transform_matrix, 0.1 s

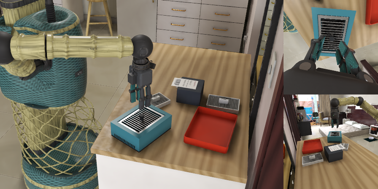R 735 -240 161, 0 0 -100, 92 -38 0, 45. Camera 1345 -1212 943, -44 71 -55, 85 53 1
matrix: 0.382 0.924 -0.005 0.735 0.924 -0.382 -0.001 -0.240 -0.003 -0.004 -1.000 0.161; gripper: 0.045

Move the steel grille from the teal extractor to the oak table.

matrix: 0.233 0.972 -0.005 0.739 0.972 -0.233 -0.002 -0.238 -0.003 -0.004 -1.000 0.155
